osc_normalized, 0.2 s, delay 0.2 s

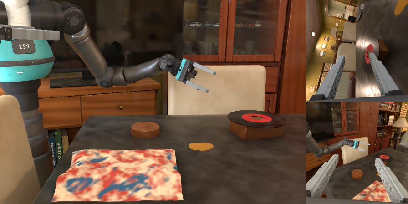R 422 -62 318, -21 98 -7, 98 20 -8, 80. L 412 490 148, 98 -7 -17, -18 -31 -93, 53. Camera 1042 -276 334, -74 62 -26, 64 77 0

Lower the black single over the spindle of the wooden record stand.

[0.000, 0.000, 0.000, 0.000, 0.000, 0.000, -1.00, 0.067, 0.089, -0.098, 0.167, -0.009, 0.006, -0.25]
